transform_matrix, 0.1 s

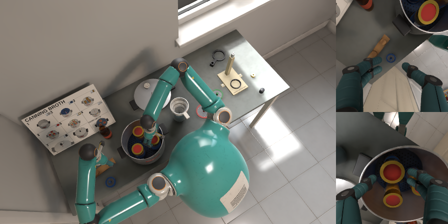R 308 56 146, 0 0 -100, -24 97 1, 67, tips 0 -43 145, 12 42 146, -12 41 146. L 379 327 221, 1 0 -100, -90 -43 -1, 43, tips 0 31 145, 12 -30 146, -12 -30 146. Base. Camera -75 261 1424, 30 -27 -92, -75 -66 -5
right matrix: -0.971 -0.241 -0.003 0.308 -0.241 0.971 0.004 0.056 0.002 0.005 -1.000 0.146; gripper: 0.067; thumb: 0.000 -0.043 0.145; index: 0.012 0.042 0.146; middle: -0.012 0.041 0.146
left matrix: 0.433 -0.901 0.007 0.379 -0.901 -0.433 -0.002 0.327 0.004 -0.005 -1.000 0.221; gripper: 0.043; thumb: 0.000 0.031 0.145; index: 0.012 -0.030 0.146; middle: -0.012 -0.030 0.146
base: 0.000 0.000 0.000

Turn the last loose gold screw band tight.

right matrix: -0.962 -0.274 -0.003 0.309 -0.274 0.962 0.004 0.057 0.002 0.005 -1.000 0.146; gripper: 0.063; thumb: 0.000 -0.039 0.145; index: 0.012 0.038 0.146; middle: -0.012 0.037 0.146
left gripper: 0.044
